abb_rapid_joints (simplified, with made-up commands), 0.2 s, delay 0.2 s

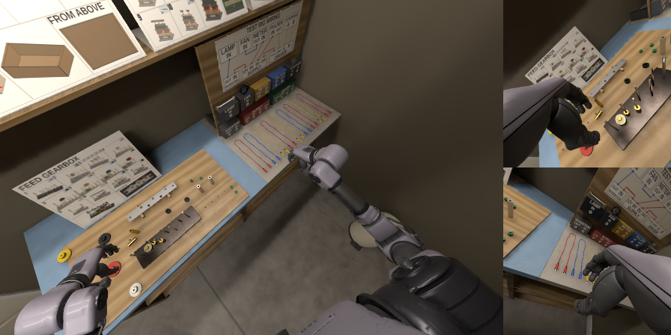R joints -9 37 122 26 -71 19, 441 -389 205, 0 1 -100, 100 0 0, 46, tips 15 16 125, 23 78 126, 5 74 124, -13 76 121, -34 76 109. L joints -9 36 122 25 -72 19, 441 389 207, 0 1 -100, -100 0 0, 44, tips 15 -18 124, 23 -76 126, 5 -76 125, -13 -76 122, -34 -77 109. Torso joints 797. Base. Head -29 62. Camera 216 -32 871, 41 -23 -88, -49 -87 0
T_ROB_R: MoveAbsJ [-9.0,36.5,121.9,26.2,-71.2,19.3], v10, fine, tool0;
T_ROB_R: g_MoveTo 45.6;
T_ROB_R: Set_thumb [14.6,15.5,124.9];
T_ROB_R: Set_index [23.3,78.4,126.0];
T_ROB_R: Set_middle [5.0,73.9,124.0];
T_ROB_R: Set_ring [-13.3,75.6,121.4];
T_ROB_R: Set_little [-34.2,76.3,108.9];
T_ROB_L: MoveAbsJ [-8.6,36.1,122.1,25.4,-72.4,19.0], v10, fine, tool0;
T_ROB_L: g_MoveTo 43.7;
T_ROB_L: Set_thumb [14.8,-17.5,124.3];
T_ROB_L: Set_index [23.1,-76.4,125.6];
T_ROB_L: Set_middle [5.0,-76.0,125.2];
T_ROB_L: Set_ring [-13.4,-76.2,121.7];
T_ROB_L: Set_little [-34.3,-76.9,109.5];
Set_torso [796.9];
Set_base [0.0,0.0,0.0];
Set_head [-29.3,61.9];

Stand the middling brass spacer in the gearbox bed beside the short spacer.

T_ROB_R: g_MoveTo 71.6;
T_ROB_R: Set_thumb [15.1,-12.0,122.9];
T_ROB_R: Set_index [25.9,104.4,124.4];
T_ROB_R: Set_middle [5.0,43.6,76.9];
T_ROB_R: Set_ring [-11.2,40.3,68.3];
T_ROB_R: Set_little [-26.8,36.4,63.3];
T_ROB_L: g_MoveTo 43.9;
T_ROB_L: Set_thumb [14.4,-16.9,124.1];
T_ROB_L: Set_index [23.5,-76.4,125.7];
T_ROB_L: Set_ring [-13.6,-76.0,121.7];
T_ROB_L: Set_little [-34.7,-76.6,109.5];
Set_base [0.0,0.1,0.0];
Set_head [-29.2,61.8];
